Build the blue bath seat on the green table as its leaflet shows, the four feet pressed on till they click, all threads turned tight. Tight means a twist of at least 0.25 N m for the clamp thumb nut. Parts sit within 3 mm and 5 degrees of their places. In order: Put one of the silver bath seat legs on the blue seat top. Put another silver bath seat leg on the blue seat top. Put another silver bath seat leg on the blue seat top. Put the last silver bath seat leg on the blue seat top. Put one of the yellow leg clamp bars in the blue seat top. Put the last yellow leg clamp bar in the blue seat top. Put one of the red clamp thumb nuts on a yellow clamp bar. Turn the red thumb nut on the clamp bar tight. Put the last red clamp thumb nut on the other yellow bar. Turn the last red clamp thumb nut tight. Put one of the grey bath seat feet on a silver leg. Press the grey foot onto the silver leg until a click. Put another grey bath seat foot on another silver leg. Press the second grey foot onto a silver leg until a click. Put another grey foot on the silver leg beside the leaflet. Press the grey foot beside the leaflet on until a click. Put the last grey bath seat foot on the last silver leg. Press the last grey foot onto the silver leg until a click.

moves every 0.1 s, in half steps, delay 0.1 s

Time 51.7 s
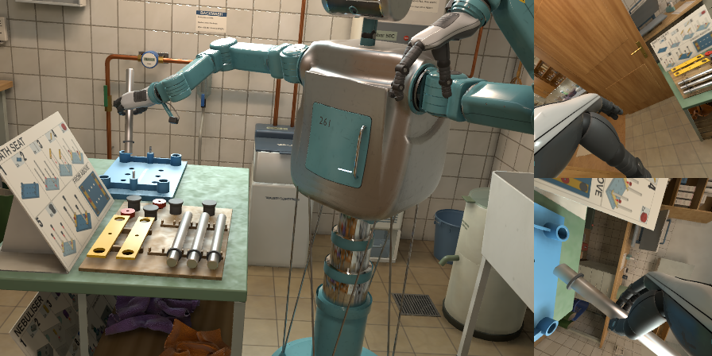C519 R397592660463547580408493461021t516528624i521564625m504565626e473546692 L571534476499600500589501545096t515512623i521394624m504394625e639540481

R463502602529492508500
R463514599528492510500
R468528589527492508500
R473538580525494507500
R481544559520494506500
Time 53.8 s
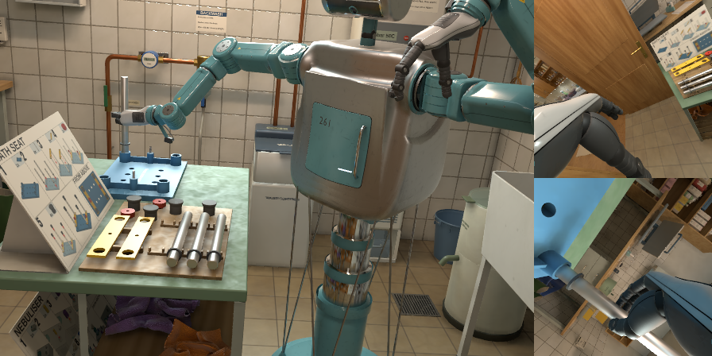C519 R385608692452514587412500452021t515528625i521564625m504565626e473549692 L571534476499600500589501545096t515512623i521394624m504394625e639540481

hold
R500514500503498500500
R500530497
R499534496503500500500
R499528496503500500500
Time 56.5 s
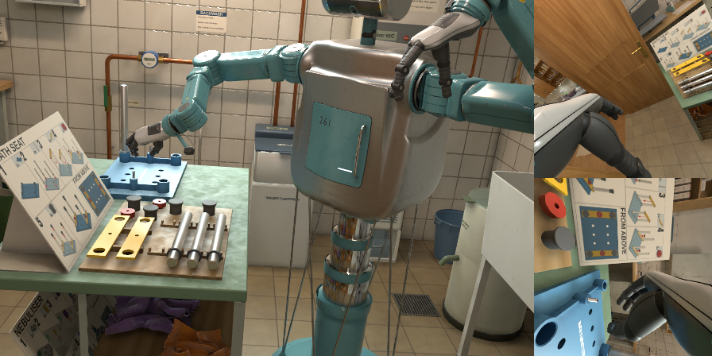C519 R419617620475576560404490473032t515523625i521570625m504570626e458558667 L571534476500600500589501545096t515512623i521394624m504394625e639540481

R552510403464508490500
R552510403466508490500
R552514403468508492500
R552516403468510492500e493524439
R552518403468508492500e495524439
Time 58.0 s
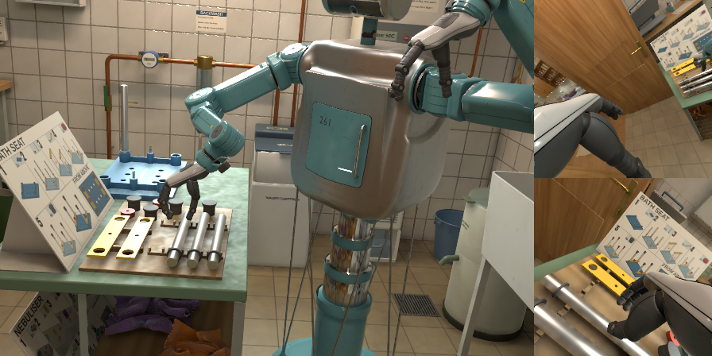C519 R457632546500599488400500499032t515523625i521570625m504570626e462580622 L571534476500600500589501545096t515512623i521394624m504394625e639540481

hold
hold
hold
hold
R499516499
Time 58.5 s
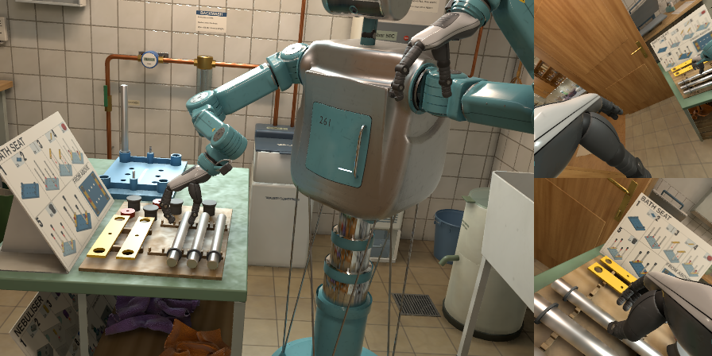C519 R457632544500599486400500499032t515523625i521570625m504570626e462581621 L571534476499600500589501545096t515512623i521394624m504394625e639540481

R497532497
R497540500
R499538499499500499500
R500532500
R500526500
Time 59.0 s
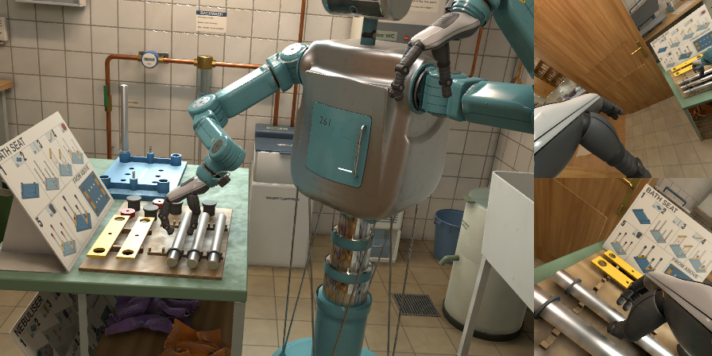C519 R457641544501599486400501500032t515523625i521570625m504570626e464585622 L571534476499600500589501545096t515512623i521394624m504394625e639540481

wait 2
R500500500
hold
Rt500506500i500497500m500496500
Rt500508500i500495500m500494500
Ri500495500m500494500
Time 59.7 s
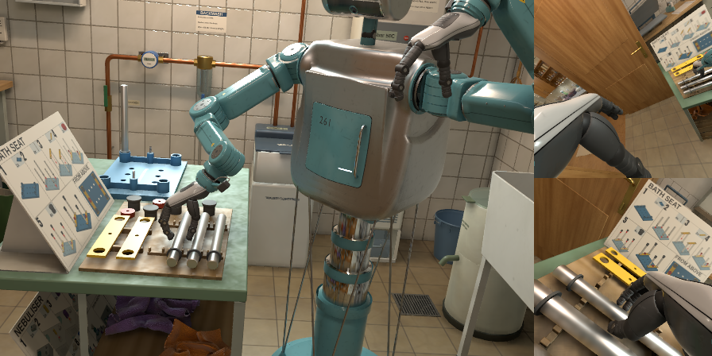C519 R457643544500599486400500499025t515527625i521568625m504567626e465585622 L571534476499600500589501545096t515512623i521394624m504394625e639540481

Rt500506500i500495500m500494500
Rt500504499i500498500m500498499
Rt501508498i499497499
R500498500m500498498
R500482500
R499460501t500506498e486478499
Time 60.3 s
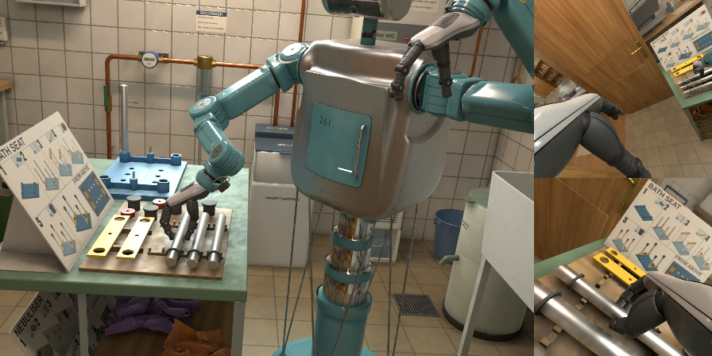C519 R457642544501599486400500499021t515530625i521566626m504566625e464585622 L571534476500600500589501545096t515512623i521394624m504394625e639540481

R490440507504498502500
R477432516510496505500
R458434531518492508500
R439440546525488512500
R428444552531484515500
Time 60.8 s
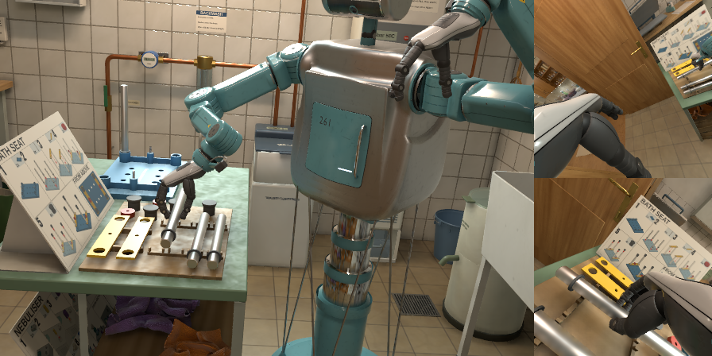C519 R450627549497600495400496495021t515530625i521566626m504566625e458575625 L571534476499600500589501545096t515512623i521394624m504394625e639540481

R427450556532484517500e475448532
R428452558532484517500e477450534
R431454558531484515500e482456536
R432456559531484515500e484460539
R434456561532484517500
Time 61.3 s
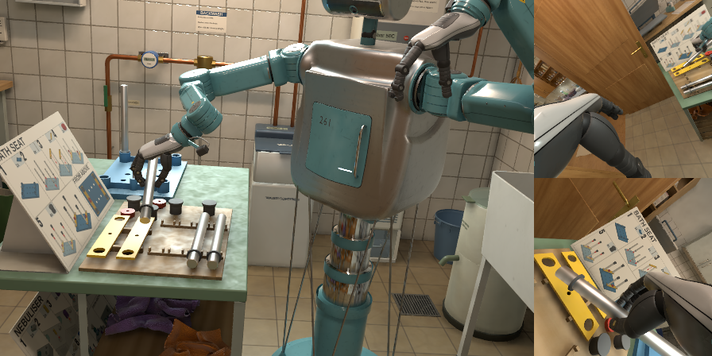C519 R431614566481596521404486478021t515530625i521566626m504566625e453563635 L571534476499600500589501545096t515512623i521394624m504394625e639540481

R435456562532486517500
R439456564532486517500
R442456564531484515500
R443456566531484515500
R446460569532484517500e502468552
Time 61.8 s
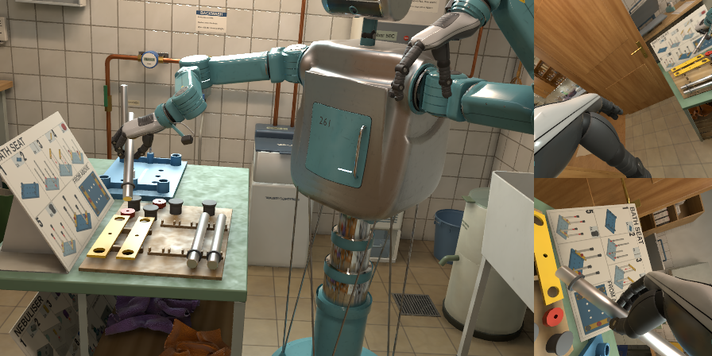C519 R413601585462581545411481458021t515530625i521566626m504566625e452555647 L571534476499600500589501545096t515512623i521394624m504394625e639540481

R449460569532484517500
R452462569531484515500
R453466570531484515500
R455472569530484518500
R458478566530486518500
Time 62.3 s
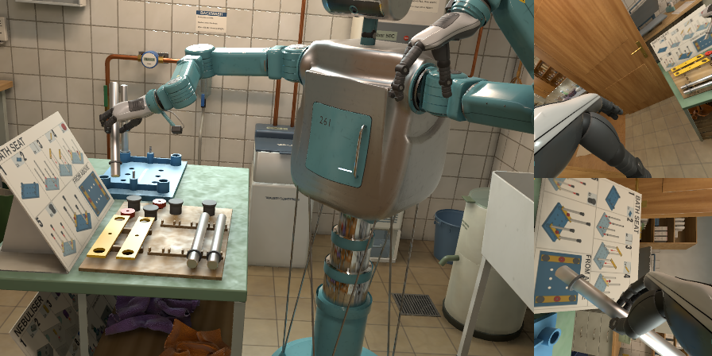C519 R399591604443559558422483440021t515530625i521566626m504566625e455550662 L571534476499600500589501545096t515512623i521394624m504394625e640540481

R462490562531486515500
R464502558531484515500
R467516552532484517500
R470526547531484515500
R476540541529486514500
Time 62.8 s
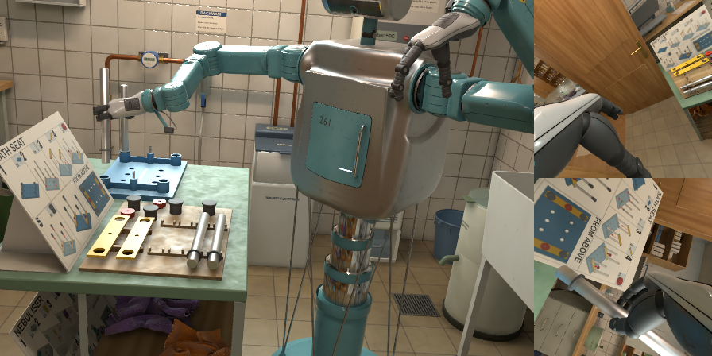C519 R390591619428532562433492426021t515530625i521566626m504566625e459551673 L571534476499600500589501545096t515512623i521394624m504394625e639540481

R482548533526486514500
R486550523522488512500t499506499i501496499
R492544515517492509500e497508494
R495528507510494505500
R497510503
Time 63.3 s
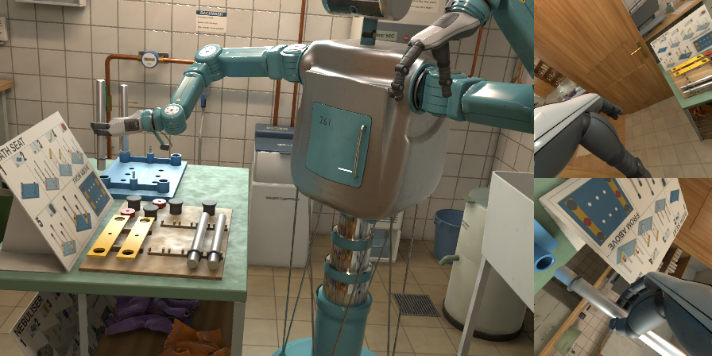C519 R386602625420514559441501420021t514529625i522565625m504566625e460554673 L570534476499600500589501545096t515512623i521394624m504394625e639540481

hold
hold
hold
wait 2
R509508495
R516518491
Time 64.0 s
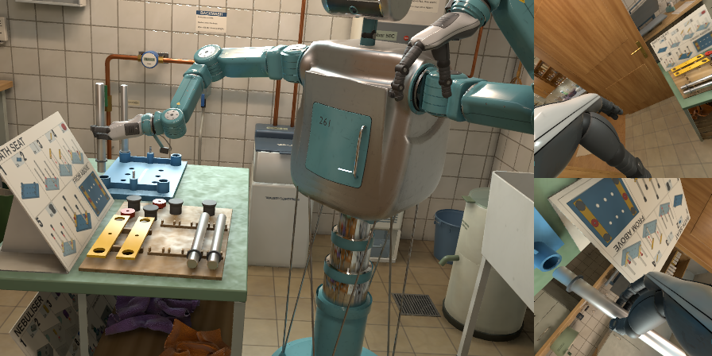C519 R386602625420514559441501419021t514529625i522565625m504566625e460554673 L571534476499600500589501545096t515512623i521394624m504394625e639540481

R512522492
R503518497
R500516500
R501514501
R500510500
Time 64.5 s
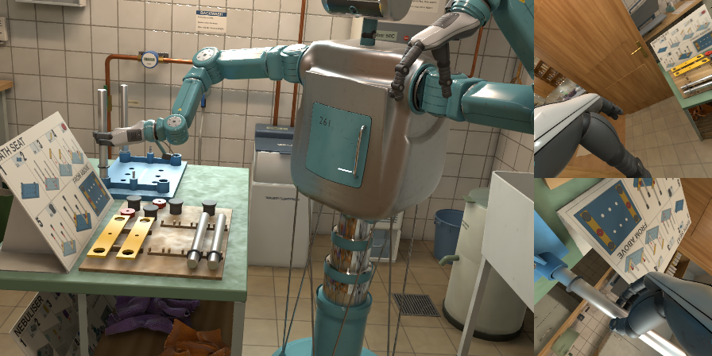C519 R388607624420514559441501419021t514529625i522565625m504566625e459556671 L571534476499600500589501545096t515512623i521394624m504394625e639540481

hold
hold
hold
R500512503497500500500
R498528504496500498500
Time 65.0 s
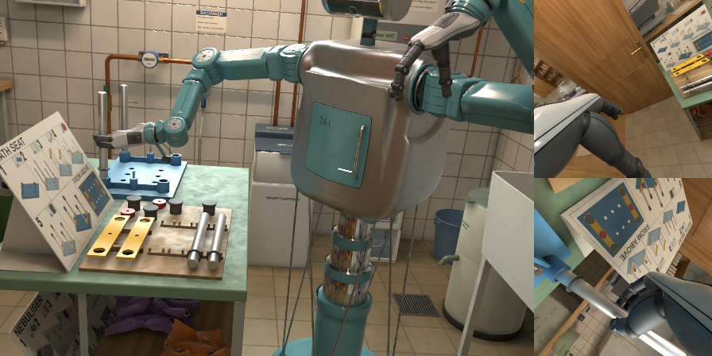C519 R388609624420515559441500419021t514529625i522565625m504566625e459557670 L571534476499600500589501545096t515512623i521394624m504394625e639540481

R498534504496500498500
R498528504496500498500
R500516503t501507498i499497499m500498500
hold
hold
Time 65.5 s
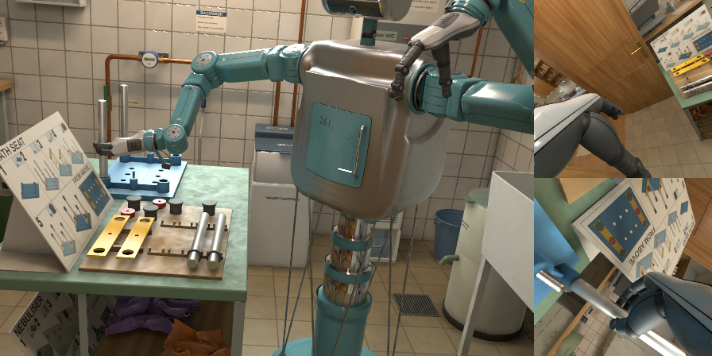C519 R388615625420517558441498419021t514530625i521566625m504566626e459559669 L571534476499600500589501545096t515512623i521394624m504394625e639540481

Rt500503500i500498500m500499500
R503502497t500499500i501500500
R516500488t500499500i501501500m500501499
R534500474t500498500i500502500m500502500
R550500457496502498500t500498500i500503500m500503500
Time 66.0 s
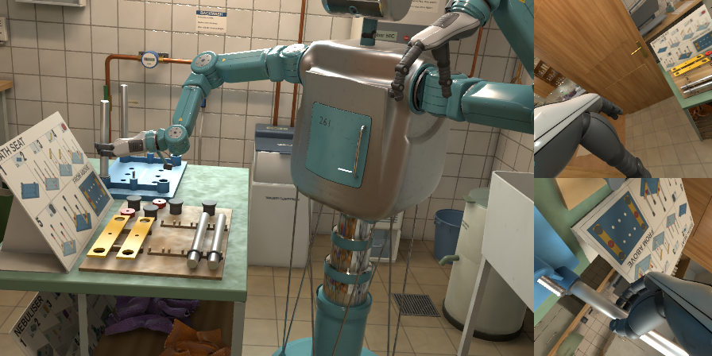C519 R391615622420517558441499419024t514528625i522567625m504567625e458559668 L571534476500600500589501545096t515512623i521394624m504394625e639540481

R559502443490504495500t501494500i500505500m500505500e489510464
R551506437482510489500t501495500i500502500m500502500e486510453
R535506435474514486500e487510450
R524508434468514483500t501499500
R520508439468514483500
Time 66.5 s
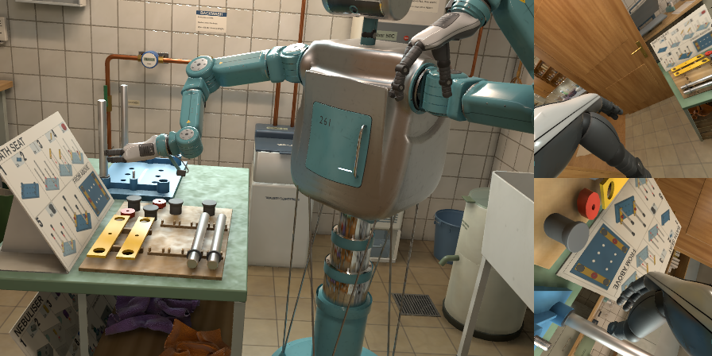C519 R403617604429538559433489427032t515523625i522570625m504570626e455562657 L571534476500600500589500545096t515512623i521394624m504394625e639540481

R518508443468516483500
R518508443467516482500
R521506443467514482500t500501500
R522506444465514483500
R525506447465514483500e497504467
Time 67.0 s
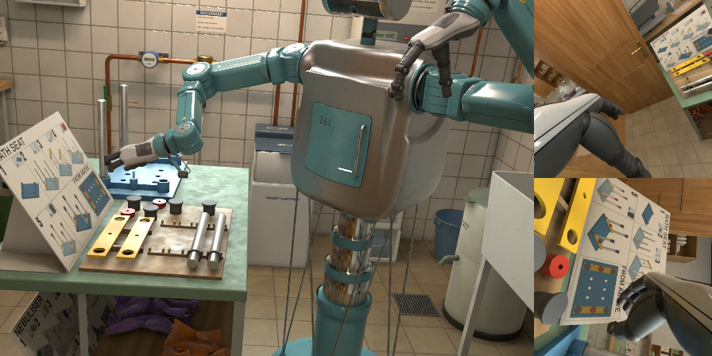C519 R408620591444563553422481440032t515523625i522570625m504570626e454566647 L571534476500600500589501545096t515512623i521394624m504394625e639540481

R528506447467514482500
R532504449468514483500
R536504451468514483500
R540502455467514482500
R547500459465516483500
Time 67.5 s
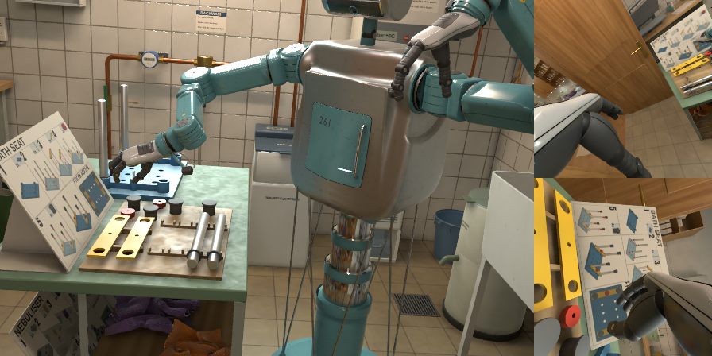C519 R419622576464586535411479460032t515524625i522570625m504570626e454568641 L571534476499600500589501545096t515512623i521394624m504394625e639540481

R560498461465516483500
R572498466468514483500e505512490
R583496469468514483500e505514490
R593498471467514482500e509522489
R595504467467514482500e512530484
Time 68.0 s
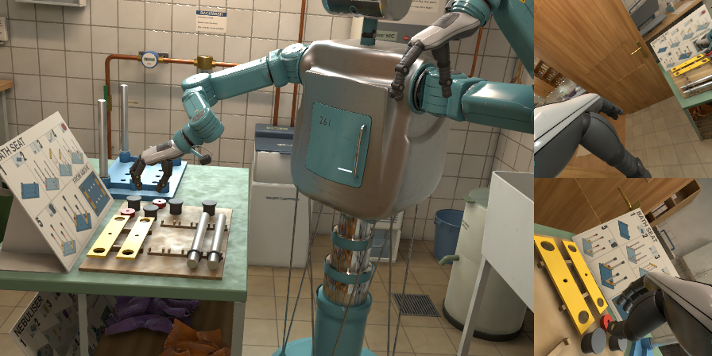C519 R438622567479597513404483477032t515524625i522570625m504570626e456572638 L571534476500600500589501545096t515512623i521394624m504394625e639540481

R589512461468516483500e515534475
R586520451468516483500
R580524445467514482500
R572530442470512482500
R560532444472512485500
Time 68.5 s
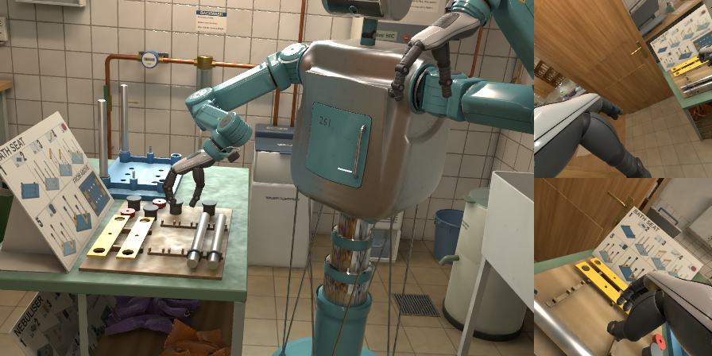C519 R460627553495599485400494493032t515524625i522570625m504570626e462583630 L571534476499600500589501545096t515512623i521394624m504394625e639540481

R549528452478510488500e525530471
R536522462482508492500e518520478
R521514478489504494500
R507506493496502498500
hold
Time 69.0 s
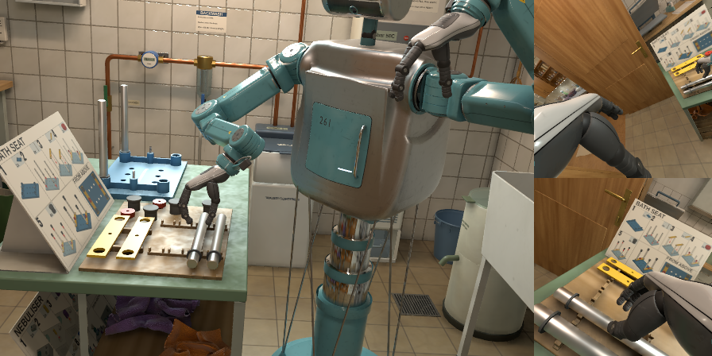C519 R468632544500596472400500500032t515524625i522570625m504570626e466589625 L571534476500600500589501545096t515512623i521394624m504394625e639540481

hold
hold
R499518501
R499534501501500499500
R500542503
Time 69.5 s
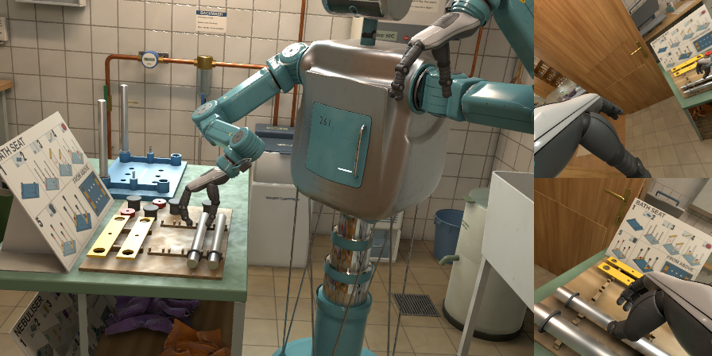C519 R468635544500596473400500500032t515524625i522570625m504570626e467590625 L571534476499600500589501545096t515512623i521394624m504394625e639540481

R500540500
R500536500
R501528501
hold
R500504500
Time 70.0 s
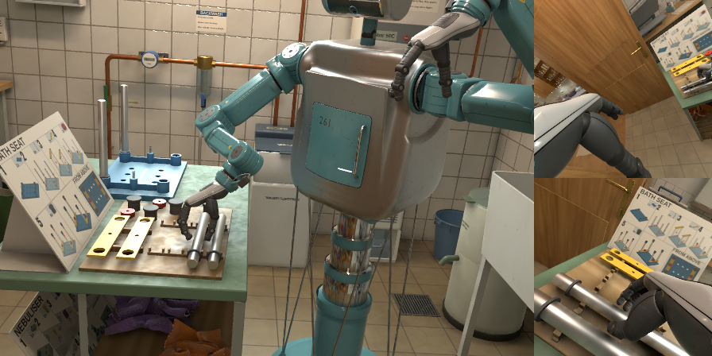C519 R468643544500596473400500500032t515524625i522570625m504570626e469593626 L571534476499600500589501545096t515512623i521394624m504394625e639540481

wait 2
Rt500504500i499497500m501496500
Rt500506500i499495500m501494500
Rt500506500i500495500m500494500
Rt500506500i500494500m500494500
Rt500501499i500497500m500499499
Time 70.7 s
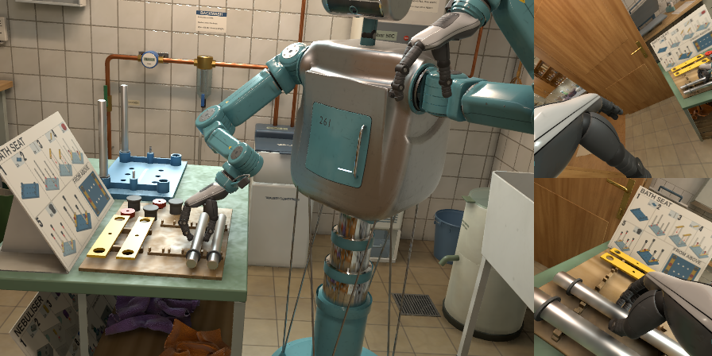C519 R468643544500596473400500500022t515528625i521566626m504565626e469593626 L571534476499600500589501545096t515512623i521394624m504394625e639540481

Rt500505498i500498499m500498498
R500498500t500507498i500497499
R500480500m500497499
R499460501e487482498
R492444512501500501500e479474503
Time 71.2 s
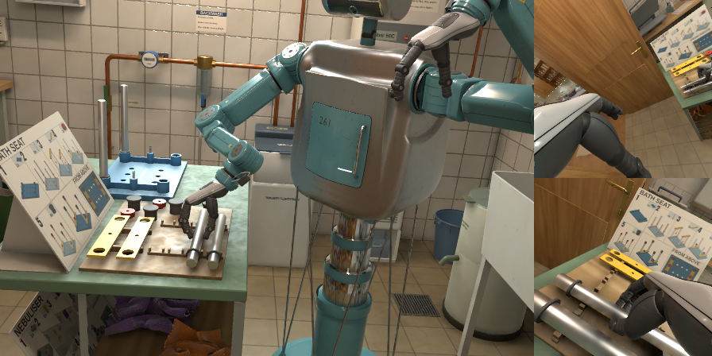C519 R468638545500596473400500500021t515529625i521565626m504565625e468591626 L571534476499600500589501545096t515512623i521394624m504394625e639540481

R482438525504498502500
R467444550508498500500
R453454570513498502500
R446464586515498502500e470456571
R441468590518498502500e473452577
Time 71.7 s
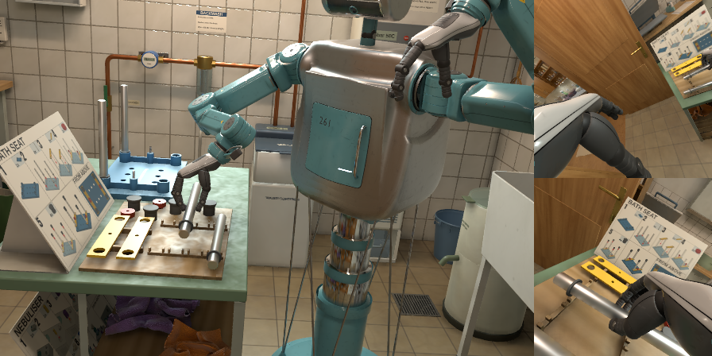C519 R457625562499598482400499498021t515529625i521565626m504565625e461582638 L571534476499600500589501545096t515512623i521394624m504394625e639540481

R442470591520498504500e480452576
R445470591522496504500e486452576
R447468593524496502500e491450573
R449468596525496504500e497450571
R451466594527496505500e501452567
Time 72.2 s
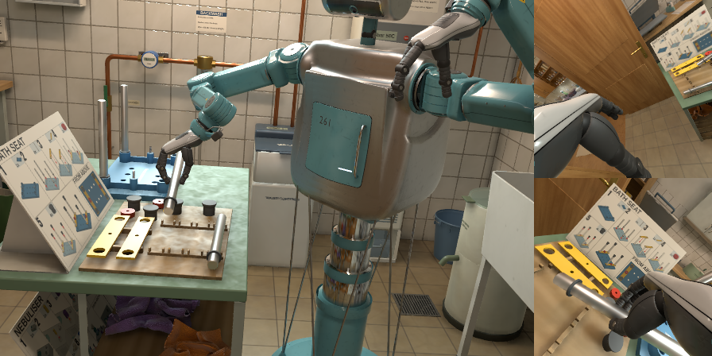C519 R445618585497600500400497495021t515529625i521565626m504565625e458569658 L571534476499600500589501545096t515512623i521394624m504394625e640540481

R454468594528496504500e506454563
R456468594531496504500e509454560
R459466595532496506500
R462466595535496506500
R463466596535494506500
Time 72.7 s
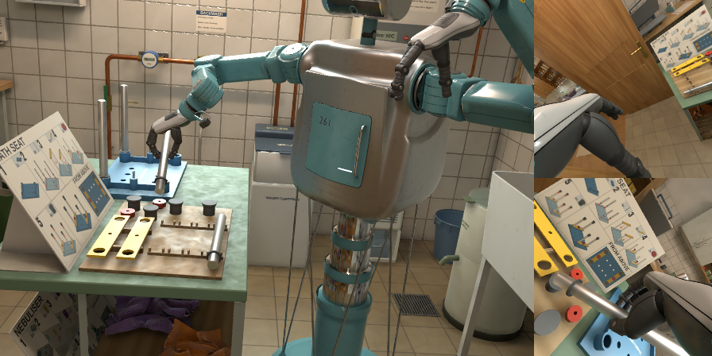C519 R433608614491595531401494489021t515529625i521565626m504565625e461558673 L571534476499600500589501545096t515512623i521394624m504394625e639540481

R466468599537494507500
R470470601539494507500
R476476601539494507500
R480482603538494506500
R486486606538496506500
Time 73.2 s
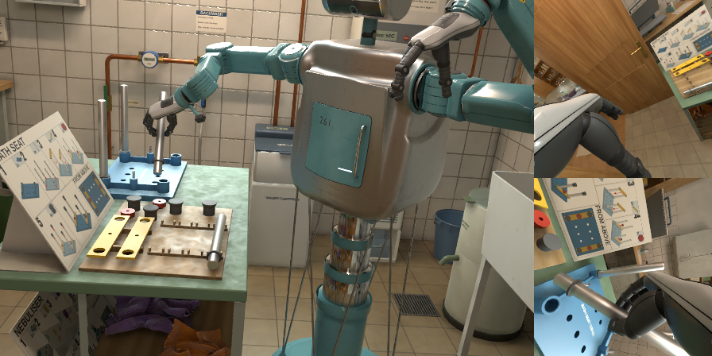C519 R426601642484578560402494481021t515529625i521565626m504565625e468549687 L571534476499600500589501545096t515512623i521394624m504394625e639540481

R490490607539496507500
R496496607539494507500
R498498608539494507500
R504502608538494506500
R508508607538494506500e537468526
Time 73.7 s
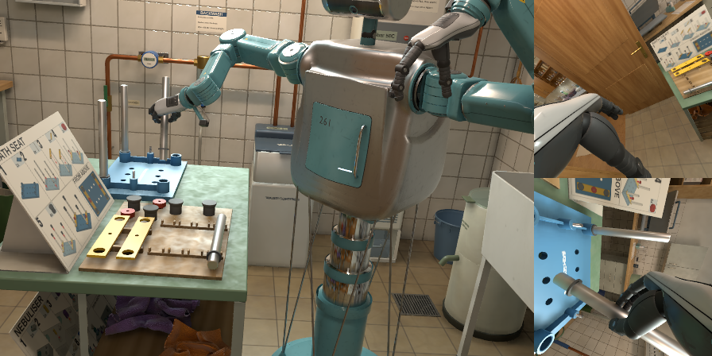C519 R425600668477554581403496475021t515529625i521565626m504565625e479539697 L571534476499600500589501545096t515512623i521394624m504394625e639540481

R511512604537494504500
R512512595532496506500
R512510578527496505500
R512508560520496504500
R506506536513498502500
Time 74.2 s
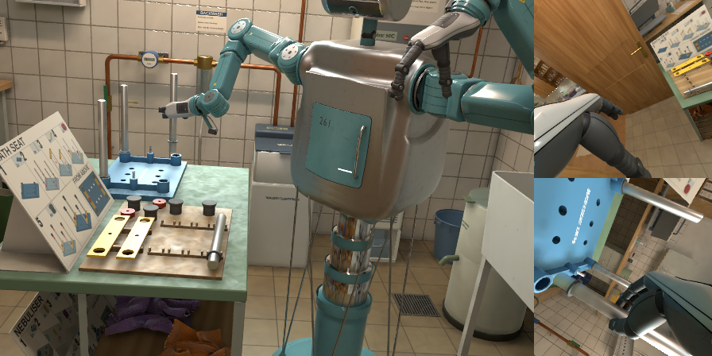C519 R428601691471530591405500470021t515529625i521565626m504565625e485532700 L571534476499600500589501545096t515512623i521394624m504394625e639540480

hold
hold
R500500500
hold
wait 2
R506510495
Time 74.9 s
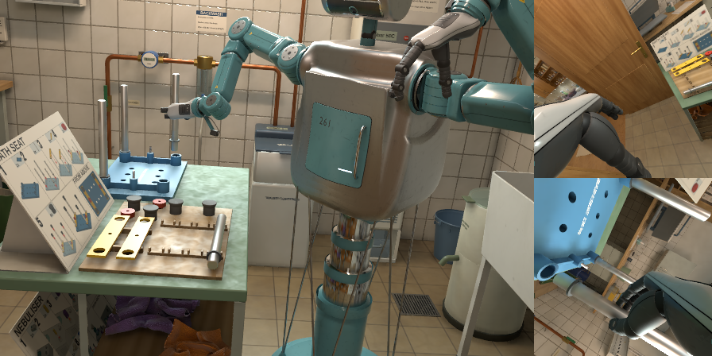C519 R428602693471527592405500470021t515529625i521565626m504565625e485532700 L571534476499600500589501545096t515512623i521394624m504394625e639540480

R512520492
R509524495
R504520499
R501518499
R500514500
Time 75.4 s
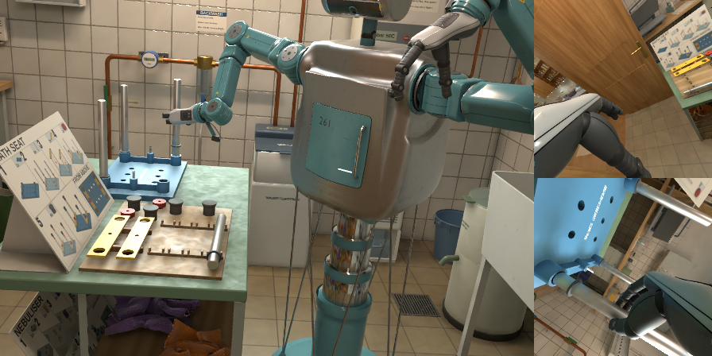C519 R430607692471527592405500470021t515529625i521565626m504565625e482536699 L571534476499600500589501545096t515512623i521394624m504394625e639540480

R500508500
hold
hold
R499514501499500499500
R498530504
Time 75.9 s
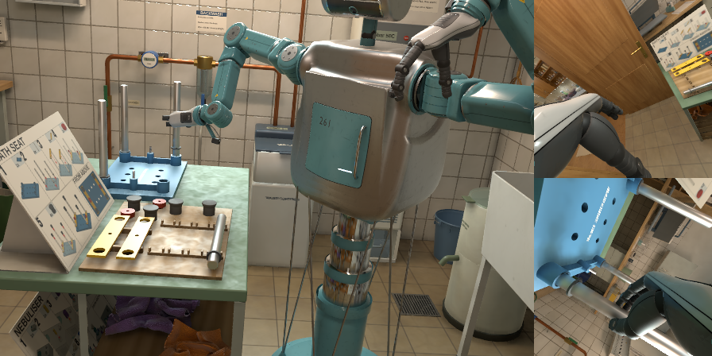C519 R430609692471528592405500470021t515529625i521565626m504565625e481537699 L571534476499600500589501545096t515512623i521394624m504394625e639540480

R498534504496500498500
R500528503
R500516500
hold
Rt502506499i499496499m500498500
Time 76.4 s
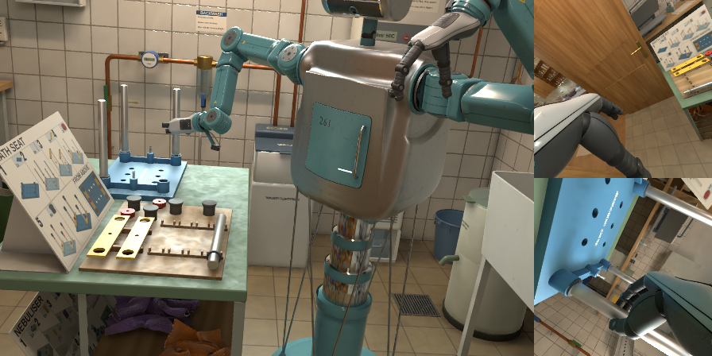C519 R430615693471530591405500470021t515528625i521565626m504565626e479540697 L571534476499600500589501545096t515512623i521394624m504394625e639540480

hold
Rt502505499i500497499
Rt500502500i501499500m500499500
R501502499t500499500i501501500m500501500
R506500483t500499500i500502500m500502499
R511500462t500498500i500502500
R517500441497500500500t500498500i500503500m500503500
R519502423493502498500t500496500i500505500m500504500
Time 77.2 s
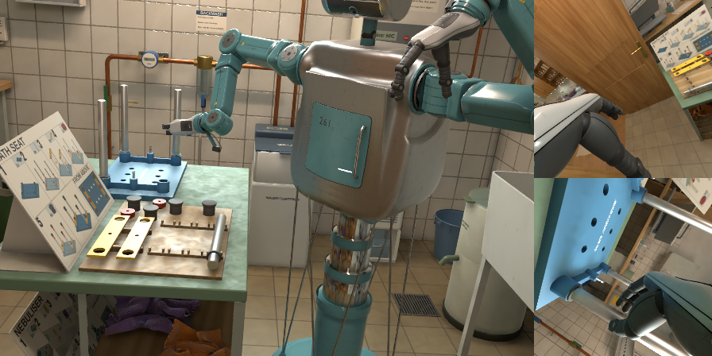C519 R432615684471531590405500470027t514526625i521568626m504568625e477543696 L571534476499600500589501545096t515512623i521394624m504394625e639540480

R517502409485504498500i500504500
R514504400475504496500t501498500i500502500
R510506401468506494500
R507508404463506493500
R507508407462506494500
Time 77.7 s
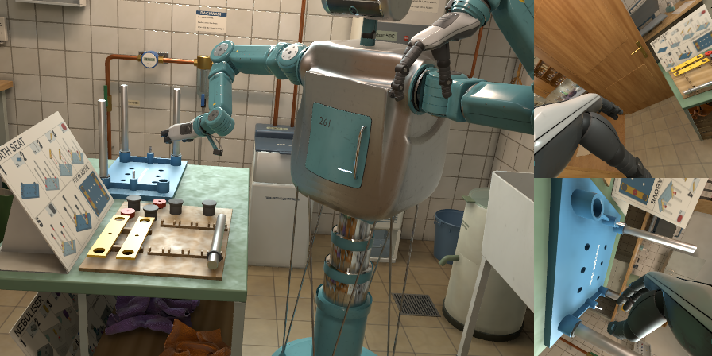C519 R435617660476552582403497474032t515523625i521571626m504570625e470553689 L571534476500600500589501545096t515512623i521394624m504394625e639540480

R507508407462506494500
R508510408462506494500
R508512408462506494500e476518462
R511512408463506493500
R510512407463506493500
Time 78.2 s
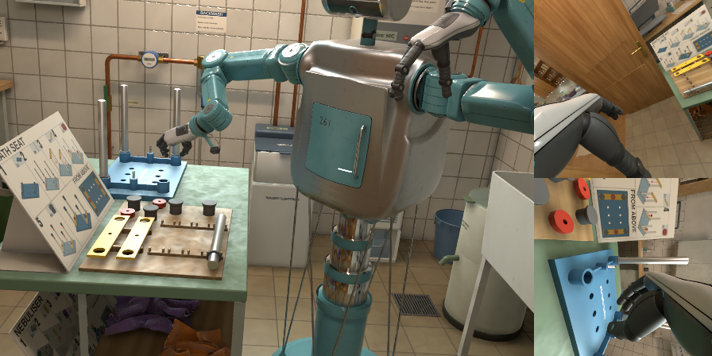C519 R437621635484578560402495481032t515523625i521571626m504570625e464559679 L571534476500600500589501545096t515512623i521394624m504394625e639540481

R512516407462506494500
R515516407462506494500
R521518405462506494500
R525518403462506494500
R532518405465504494500
